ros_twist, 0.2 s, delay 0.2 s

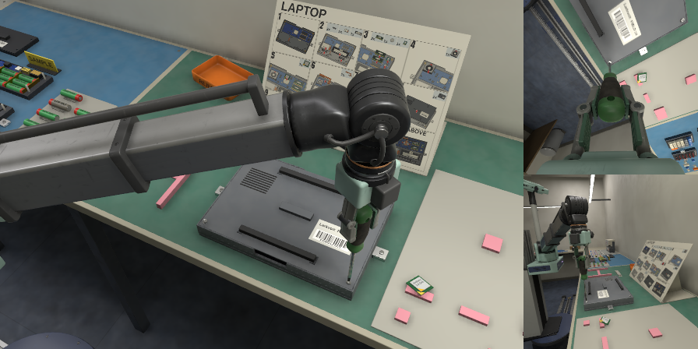R 391 -739 207, 0 0 -100, 88 -48 0, 31. Base. Camera -59 -847 820, 58 35 -74, 46 -88 -6

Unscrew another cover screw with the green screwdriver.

twist: {linear: {x: -0.008, y: 0.002, z: 0.002}, angular: {x: 0.00, y: -0.01, z: -2.24}}
gripper: {position: 0.022}
cmd_vel: {linear: {x: 0.000, y: 0.000}, angular: {z: 0.00}}
